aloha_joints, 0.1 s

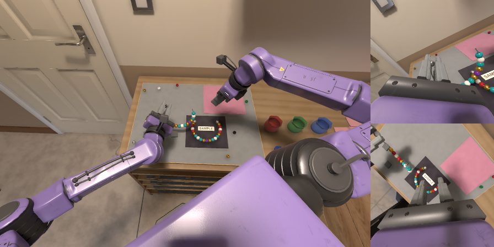R joints 102 107 74 135 60 79 -15, 397 -371 1001, 36 15 -92, 36 -93 -1, 30. L joints 58 12 84 97 -43 53 46, 494 -193 973, 72 -68 -14, -63 -56 -54, 13. Torso joints 804. Base. Head -32 58. Camera 108 -38 1505, 44 -28 -85, -54 -84 0
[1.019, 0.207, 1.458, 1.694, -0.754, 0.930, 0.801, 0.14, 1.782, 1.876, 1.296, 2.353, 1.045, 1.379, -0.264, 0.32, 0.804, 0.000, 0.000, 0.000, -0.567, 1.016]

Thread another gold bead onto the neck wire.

[1.021, 0.207, 1.459, 1.697, -0.749, 0.933, 0.798, 0.00, 1.729, 2.132, 1.274, 2.379, 1.219, 1.251, -0.671, 0.32, 0.802, 0.000, 0.000, 0.000, -0.566, 1.016]
